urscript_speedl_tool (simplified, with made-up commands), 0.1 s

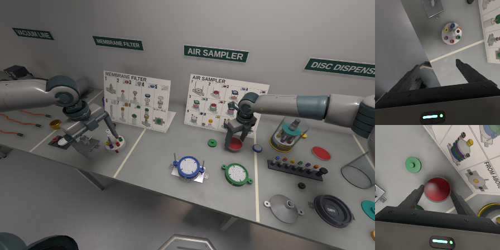R 249 632 471, 0 100 0, 91 0 41, 87. L -352 500 360, 0 100 0, 50 0 87, 120. Base. Camera 678, 0 73 69, 100 0 0

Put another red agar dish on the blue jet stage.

right: speedl(in_tool([-0.012, -0.197, -0.140, 0.00, 0.00, -0.07]), a=5)
right: rq_move(88)
left: speedl(in_tool([0.000, 0.000, 0.000, 0.00, 0.00, 0.00]), a=5)
left: rq_move(16)
set_base([0.000, 0.000, 0.00])
